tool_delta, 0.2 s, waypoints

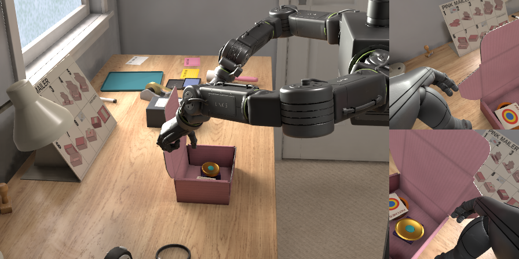R 39 676 1531, 12 97 -21, -99 12 -3, 64, tips 13 1 104, 20 78 105, 5 78 105, -8 34 55, -18 33 50. L -48 624 1234, 21 90 39, 97 -13 -22, 50, tips 13 -8 105, 20 -70 106, 5 -71 105, -8 -34 56, -18 -33 50. Base. Camera 1590, -1 43 90, 100 2 0

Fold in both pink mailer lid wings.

R464523452500520507501i500500500m500501500l500500500 L500496500500500499499t500500500i500500500m500500500r500501500l501500499 B500500500
